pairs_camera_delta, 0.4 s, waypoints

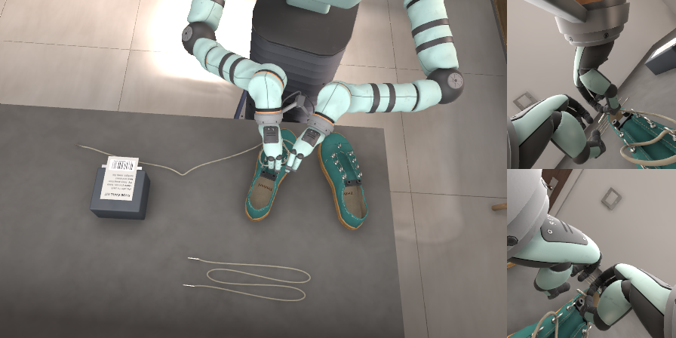R 54 -7 975, 7 61 79, -3 79 -61, 0, tips 15 31 90, 17 43 92, 6 38 54. L 87 0 976, -35 72 60, 36 -49 80, 7, tips 15 -26 90, 15 -54 92, 5 -36 62. Base. Camera 1014, 6 -39 -92

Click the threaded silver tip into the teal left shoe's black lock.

R: position x=+1 y=-4 z=-9 rotation rx=-5.5 ry=-15.1 rz=-3.8 grip=+1 thumb thumb_x=+0 thumb_y=+3 thumb_z=-1 index index_x=+0 index_y=-3 index_z=-2 middle middle_x=+0 middle_y=+0 middle_z=-1 | L: position x=+4 y=+5 z=+2 rotation rx=-0.9 ry=+0.7 rz=+3.7 grip=+1 thumb thumb_x=+0 thumb_y=+0 thumb_z=+0 index index_x=+0 index_y=+0 index_z=+0 middle middle_x=+0 middle_y=+0 middle_z=+0 | base forward=+0 left=+1 turn_left=+0.0
